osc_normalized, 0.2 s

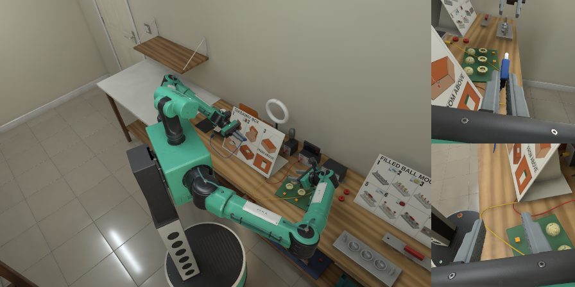R 541 -204 1072, -25 80 -54, 96 29 -1, 48. L 435 152 1085, 30 -92 -24, -95 -31 -1, 9. Base. Camera -69 -954 2247, 21 69 -69, 91 -40 -12

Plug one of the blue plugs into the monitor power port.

[-0.015, 0.163, 0.037, -0.002, -0.001, 0.107, 0.23, 0.069, -0.276, -0.063, 0.274, 0.144, 0.122, 1.00, 0.000, 0.000, 0.000]
